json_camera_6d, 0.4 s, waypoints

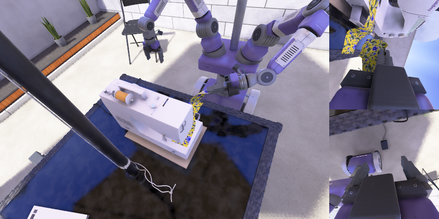R -62 -328 1064, 17 59 79, -85 -33 42, 94. L 209 -88 757, -91 20 35, -40 -56 -73, 4. Camera 1477, -17 -59 -79
{"right": {"position": [-0.062, -0.328, 1.064], "rotation": [-0.507, 0.739, -0.443, -0.845, -0.326, 0.424], "gripper": 0.094}, "left": {"position": [0.209, -0.088, 0.757], "rotation": [-0.050, 0.805, -0.590, -0.404, -0.557, -0.726], "gripper": 0.004}}

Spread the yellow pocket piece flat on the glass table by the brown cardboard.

{"right": {"position": [-0.080, -0.341, 1.073], "rotation": [-0.507, 0.740, -0.442, -0.846, -0.328, 0.421], "gripper": 0.094}, "left": {"position": [0.126, -0.117, 0.802], "rotation": [-0.091, 0.807, -0.584, -0.391, -0.568, -0.724], "gripper": 0.000}}
